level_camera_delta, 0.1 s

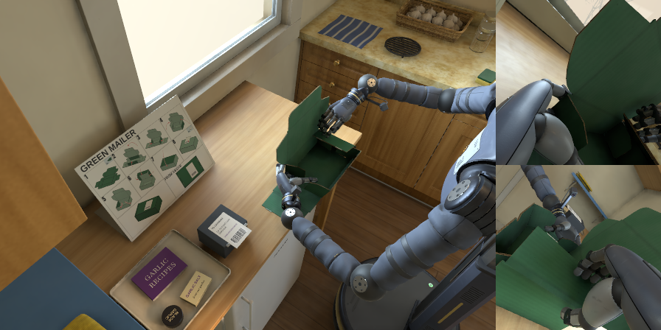R 312 972 999, -41 89 -17, -60 -41 -69, 51, tips 15 13 124, 21 78 125, 4 81 125, -13 82 122, -28 84 109. L 181 1008 857, 62 7 78, 78 0 -62, 96, tips 5 30 113, 16 -103 124, 4 -99 126, -10 -40 66, -23 -39 59. Base. Camera 1957, 0 76 65, 100 0 0

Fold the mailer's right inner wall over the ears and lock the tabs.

R495518494517498483502t500500500i500504501m500500500r500500500 L501500501500500500500t500501500i500500500m500500500r500500501l500500501 B500500500
